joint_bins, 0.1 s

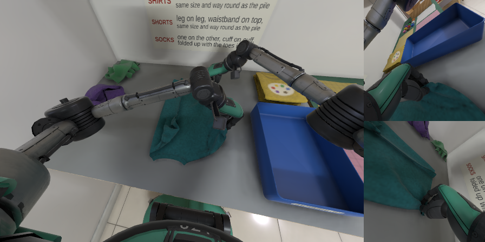R joints 87 17 -75 47 97 -59 -59, 686 -50 16, 14 -5 -99, 22 98 -2, 0, tips 17 46 123, 21 61 125, 3 45 124, -12 49 121, -27 51 109. L joints 73 25 -71 110 63 -66 5, 425 -96 50, 0 0 -100, -29 96 0, 0, tips 13 -38 124, 22 -50 126, 3 -50 125, -12 -47 122, -27 -49 109. Torso joints 177. Base. Head 9 43. Camera 169 12 429, 56 11 -82, 15 -99 -3

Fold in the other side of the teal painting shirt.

129 129 128 130 128 128 130 1 128 128 128 128 128 128 128 128 128 128 128 128 128 128 128 129 130 129 130 131 127 126 0 128 128 128 128 128 128 128 128 128 128 128 128 128 128 128 128 128 128 128 128 128
